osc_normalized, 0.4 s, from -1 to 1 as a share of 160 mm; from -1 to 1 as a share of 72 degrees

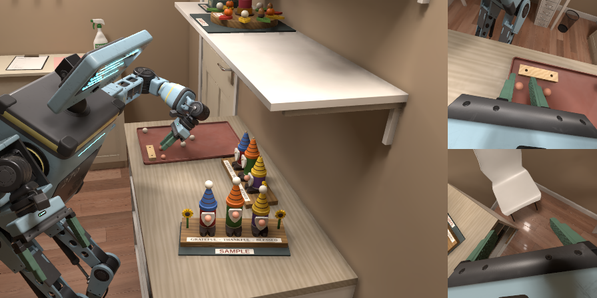R 367 -471 267, 55 -14 -82, -25 -97 0, 110. L 244 419 71, -62 -36 -70, -50 87 0, 29. Base. Camera 840 -1062 920, -20 86 -48, 97 25 5

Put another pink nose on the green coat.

[0.000, 0.000, 0.000, 0.000, 0.000, 0.000, -1.00, 0.000, 0.004, -0.019, 0.000, 0.000, 0.000, 0.48, 0.000, 0.000, 0.000]
